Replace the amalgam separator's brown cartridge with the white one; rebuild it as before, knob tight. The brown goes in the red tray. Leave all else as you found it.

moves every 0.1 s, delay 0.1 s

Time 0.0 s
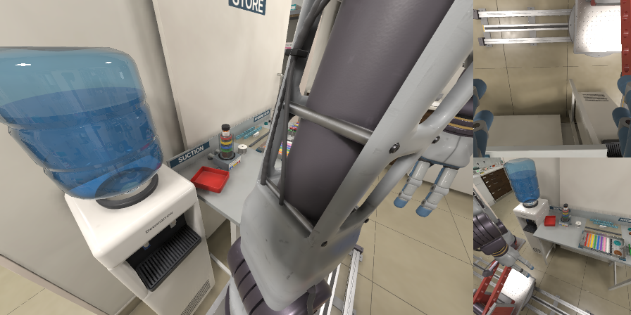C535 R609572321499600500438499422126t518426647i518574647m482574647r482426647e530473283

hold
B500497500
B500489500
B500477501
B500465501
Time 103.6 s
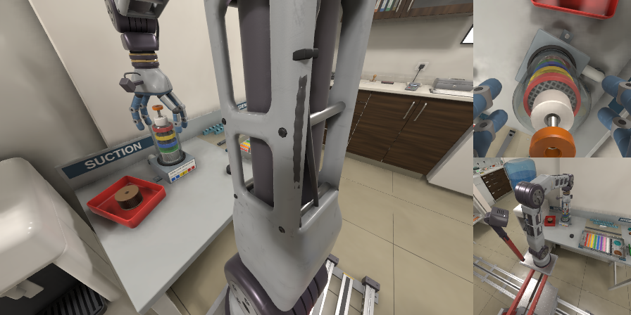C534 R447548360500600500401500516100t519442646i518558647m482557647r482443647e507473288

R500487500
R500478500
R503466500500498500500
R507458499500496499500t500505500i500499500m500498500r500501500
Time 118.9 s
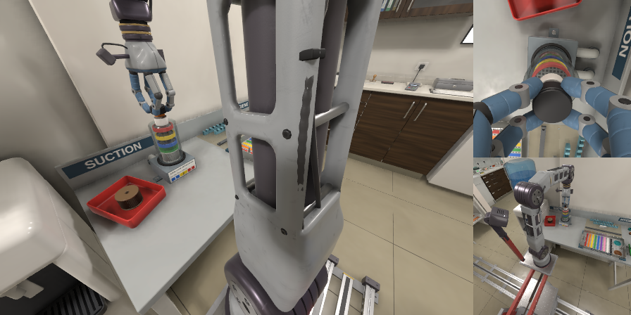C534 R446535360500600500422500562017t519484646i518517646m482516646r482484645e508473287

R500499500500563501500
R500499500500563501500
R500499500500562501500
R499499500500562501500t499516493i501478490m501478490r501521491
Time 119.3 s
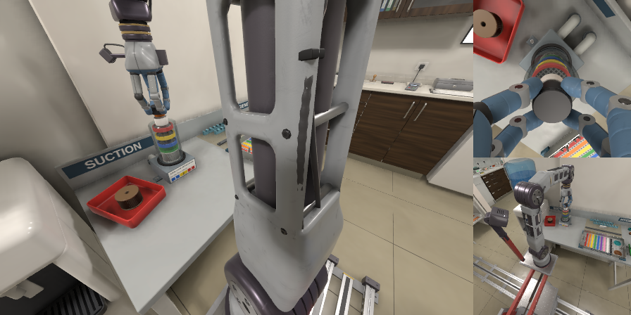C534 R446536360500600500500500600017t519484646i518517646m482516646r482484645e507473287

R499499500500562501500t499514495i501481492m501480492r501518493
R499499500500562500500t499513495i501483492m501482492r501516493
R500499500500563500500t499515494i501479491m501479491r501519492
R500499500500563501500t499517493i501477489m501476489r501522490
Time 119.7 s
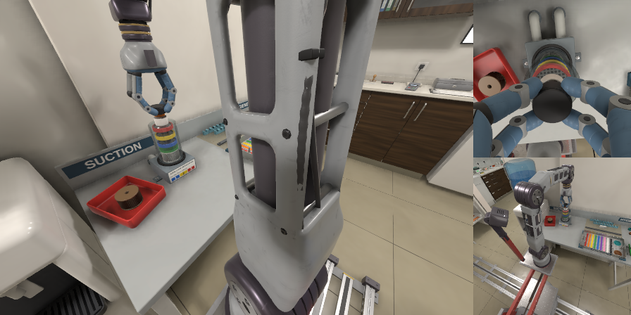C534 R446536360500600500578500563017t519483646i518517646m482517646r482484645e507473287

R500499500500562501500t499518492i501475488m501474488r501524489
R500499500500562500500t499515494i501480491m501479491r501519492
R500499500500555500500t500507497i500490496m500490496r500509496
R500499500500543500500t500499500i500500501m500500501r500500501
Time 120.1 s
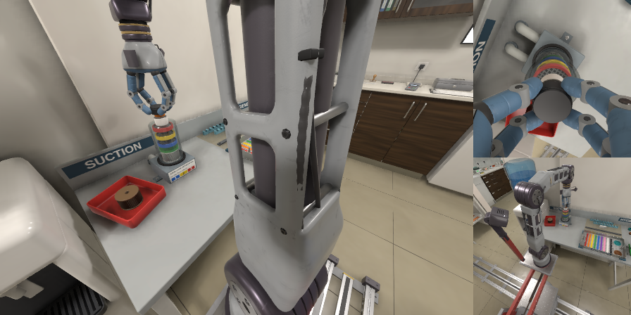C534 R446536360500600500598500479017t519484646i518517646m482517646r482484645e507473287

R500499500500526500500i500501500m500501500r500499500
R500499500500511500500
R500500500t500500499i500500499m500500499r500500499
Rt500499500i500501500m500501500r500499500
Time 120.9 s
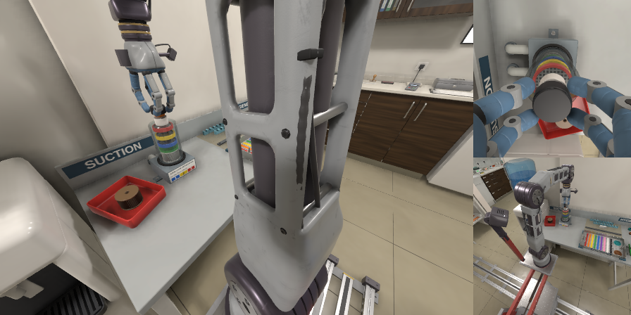C534 R446535360500600500581500442036t519474646i518525646m482525646r482475646e507473287

R500500500500459500500i500496500m500496500r500504500
R500500500500446500500t500507500
R500500500500440500500i500496500
R500500500500439500500
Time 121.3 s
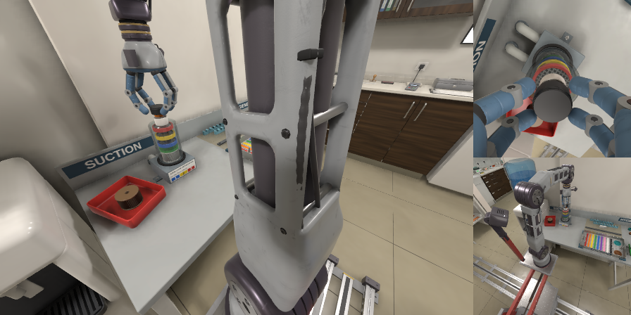C534 R446535360500600500600500501032t519477646i518524646m482524646r482476646e507473287

R500500500501438499500
R500500500501438499500
R500500500500438500500
R500500500500438500500
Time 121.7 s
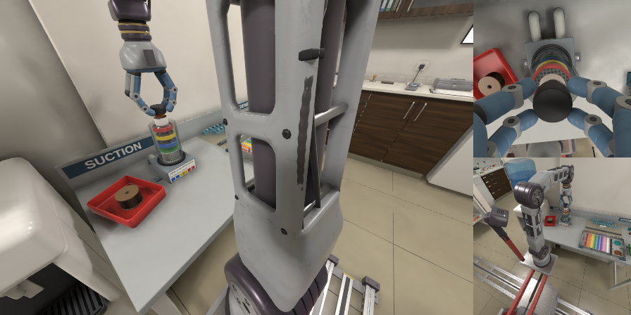C534 R446535360500600500562499578030t518477646i518523646m482523646r482477646e507473287

R500500500500437500500
R500500500500437499500
R500500500500438499500
R500500500500438500500
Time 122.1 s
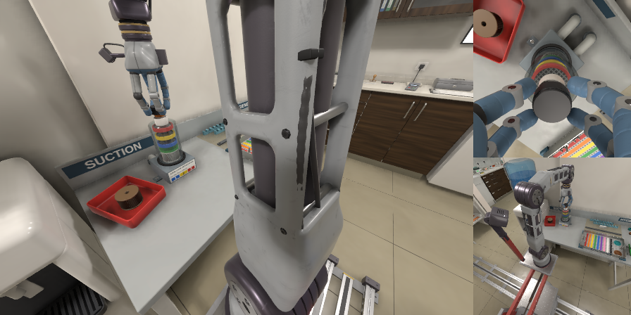C534 R446535360500600500467500594030t518477646i518523646m482523646r482477646e507473287

R500500500500438500500
R500500500501438500500
R500500500501438500500
R500500500500438500500
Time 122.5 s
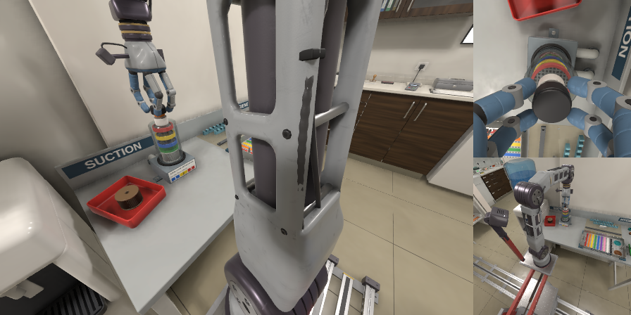C534 R446535360499600500406499533030t518477646i518523646m482523646r482477646e508473287

R500500500500438499500
R500500500500438499500
R500500500501438499500
R500500500500438500500
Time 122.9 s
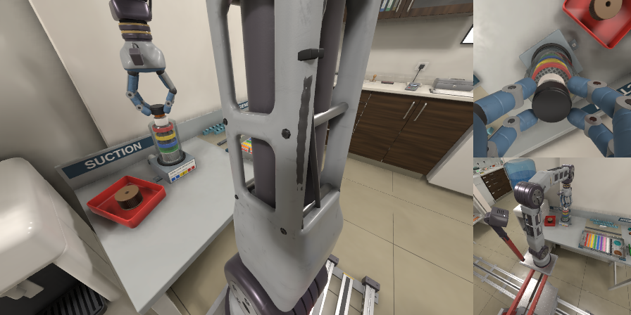C534 R446535360500600500410500457030t518477646i518523646m482523646r482477646e507473287

R500500500500438500500
R500500501500438500500
R500500500501437500500
R500500500501439499500t500501500i500499500m500499500
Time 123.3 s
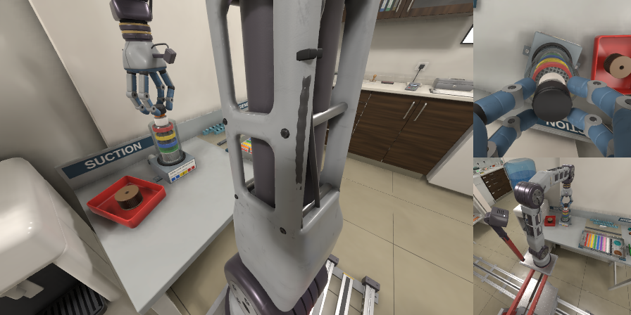C534 R446535360500600500488500401030t518477646i518523646m482523646r482477646e507473287

R500500499501449499500t500504500i500496500m500496500r500503500
R500500500500463500500t500508500i500492500m500492500r500507500
R500500500500490500500t500504500i500494500m500495500r500510500
R500500500500516500500t500502499i500497499m500497499r500502500
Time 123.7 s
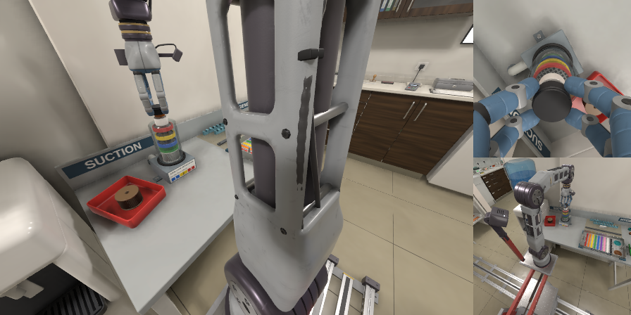C534 R446535360500600500538500407022t518481647i518519647m482520647r482481646e507473287

R500500500500539500500t500512495i500482492m500482492r500515494
R500500500499554501500t500521490i500472486m500471485r500525487
R500500500499561501500t500521490i500471485m500471485r500527486
R500499500500562500500m500472486
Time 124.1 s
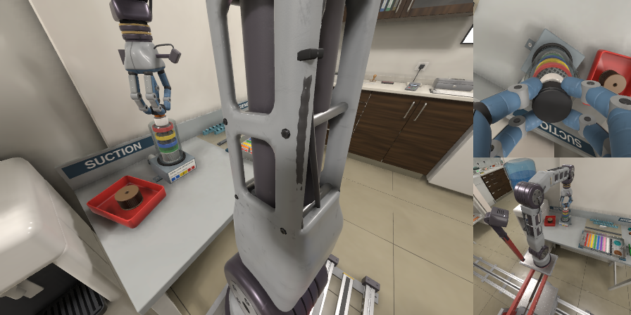C534 R446536360500600500481499402017t519484645i518517645m482516645r482483645e507473287

R500499500500562500500i500471485m500472486r500527486
R500499500500562500500t499520490i500470484m500471484r500528485
R500499500500563501500r500529485
R500499500500563501500
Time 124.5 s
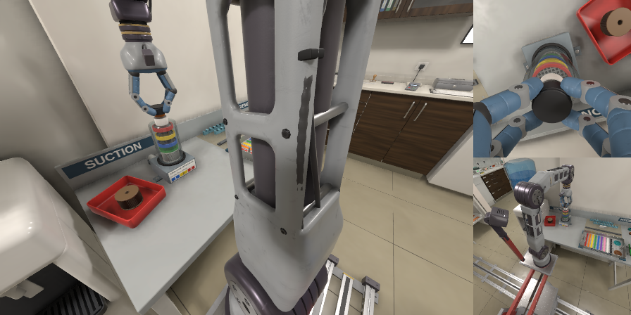C534 R446536360500600500412500453016t519484645i518516645m482516645r482483645e507473287

R500499500499562501500t499522489i500468482m500468483r500531483
R500499500499562501500t499525487i500463478m500464479r500535479
R500499500500562500500i500464478
R500499500500563500500t499522489i500468482m500468482r500531483
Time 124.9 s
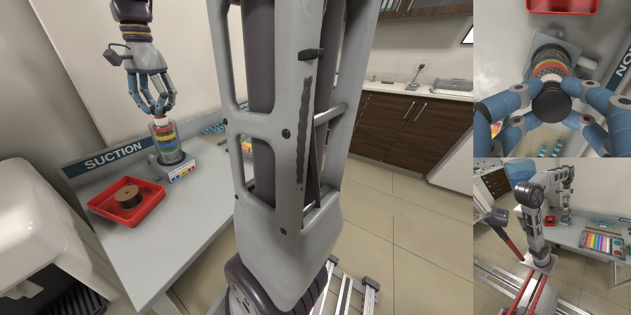C534 R446536360500600500408500539015t519484645i518516645m482516645r482484645e507473287

R500499500500563501500t499521490m500469483
R500499500500562501500t499523489i500466481m500467482r500533482
R500499500500562501500t499526486i500463477m500463478r500536478
R500499500500562501500t499521490i500468483m500469484r500530484
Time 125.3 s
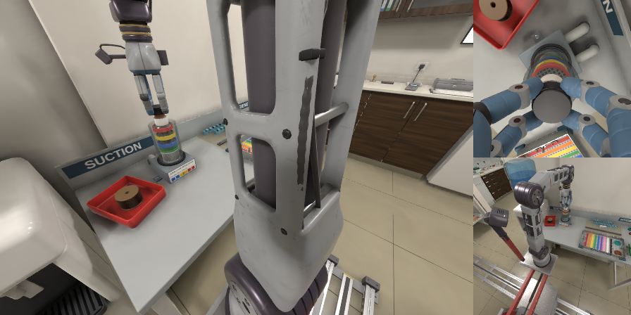C534 R446536360500600500473500596016t519484645i518516645m482516645r482483645e507473287

R500499500500562501500i500469483
R499499500499563500500
R499499500499563500500
R500499500500562501500
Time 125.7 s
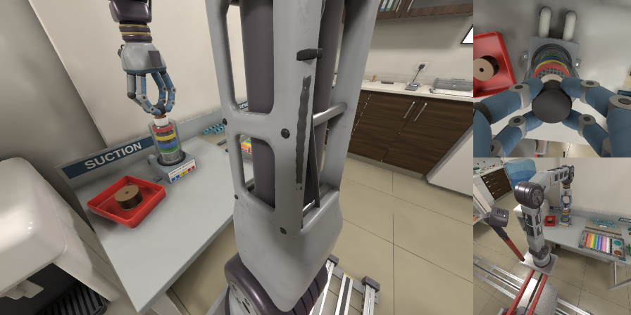C534 R446536360501600500559500581016t519484645i518516645m482516645r482483645e507473287

R500499500501562501500t499524488i501465480m501465480r501534481
R499499500500562501500t499526486i501462476m501462477r501537477
R499499500500562501500t499522489i501467482m501468482r501531483
R499499500500561500500t499516493i501475488m501475488r501524489
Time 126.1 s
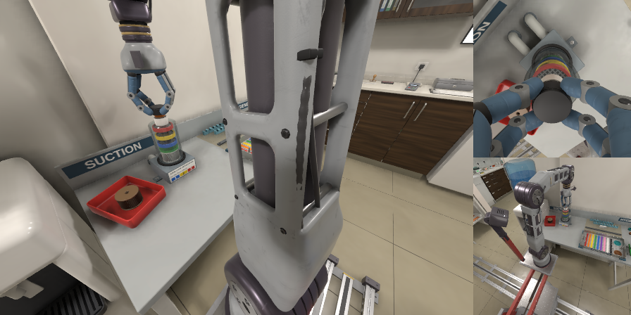C534 R446536360500600500600500506015t519485645i518516645m482516645r482484645e507473287

R500499500500552500500t500506498i500490497m500490497r500510497
R500499500500538501500t500499500i500499500m500500501r500500501
R500499500500522501500i500500499m500501500r500499500
Ri500500499
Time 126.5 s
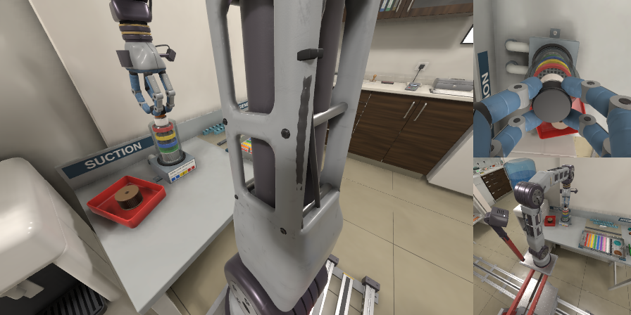C534 R446536360500600500581500441020t519482646i518518646m482518646r482482646e507473287

Rt500500499i500500499m500500499r500500499
Rt500498499i500502499m500501499r500498499
Rt499493500i500507500m500507500r500493500
R500500500500495500500t499487501i500513501m500513501r500487501
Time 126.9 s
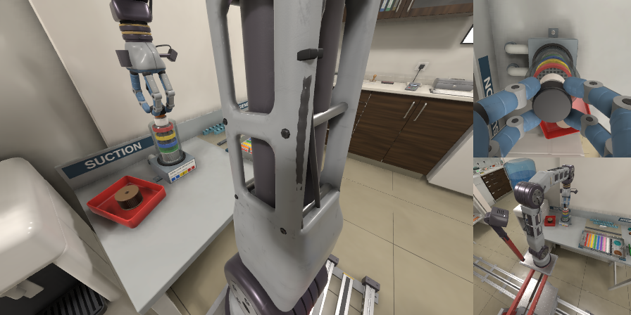C534 R446536360500600500580500440023t519481645i518520645m482519645r482480645e507473287

R500500500500484500500t499486501i500515501m500516500r500487501
R500500500500469499500t500498501i500503501m500502501r500498501
R500500500501454499500t500511498i500485497m500484497r500515497
R500500500501443500500t500499501i500500501m500500501r500500501
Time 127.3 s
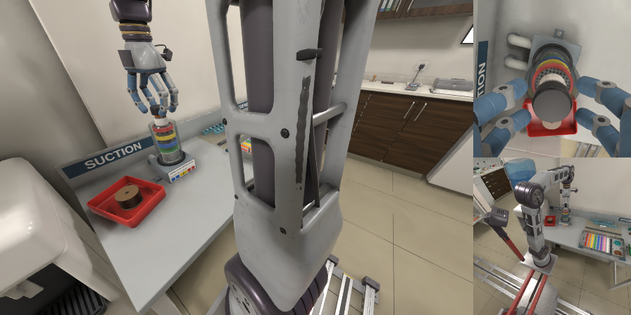C534 R446536360501600500595499468045t518470646i518531646m482530646r482470646e507473287

R500500500500439500500t500498501i500501501m500502501r500499501
R500500500500438500500t500499501i500502501m500504501r500498501
R500500500500438500500t500505499i500492498m500492498r500507498
R500500500500438500500t500522493i500468488m500468488r500531488
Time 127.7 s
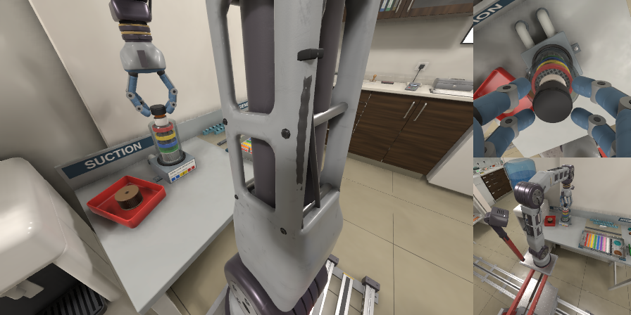C534 R446536360500600500586500552038t518473647i518527647m482527647r482474647e507473287

R500500500501438499500t500501500i500499500m500499500r500501500
R500500500501438499500t500500501i500499501m500499501r500501501
R500500500500437500500t500494503i500507503m500507503r500494503
R499500500500437500500i500505502m500505502r500495502
